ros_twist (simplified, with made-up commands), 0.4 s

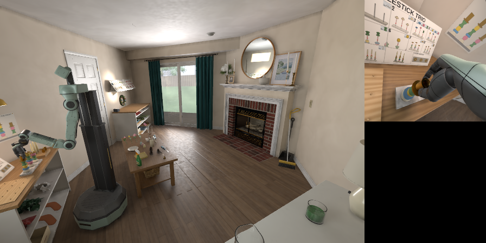R 319 -449 181, -1 -1 -100, -9 -100 1, 13, tips 18 33 149, 22 77 150, 8 53 84, -14 51 75. Base. Camera 1353 1292 853, -94 -16 -29, -15 99 -4

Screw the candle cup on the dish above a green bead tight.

twist: {linear: {x: 0.000, y: 0.000, z: 0.000}, angular: {x: 0.00, y: 0.00, z: 0.00}}
gripper: {position: 0.020}
thumb: {thumb_x: -0.017, thumb_y: -0.056, thumb_z: 0.012}
index: {index_x: 0.001, index_y: 0.054, index_z: 0.013}
middle: {middle_x: 0.000, middle_y: 0.000, middle_z: 0.000}
ring: {ring_x: 0.000, ring_y: 0.000, ring_z: 0.000}
cmd_vel: {linear: {x: 0.000, y: 0.000}, angular: {z: 0.000}}
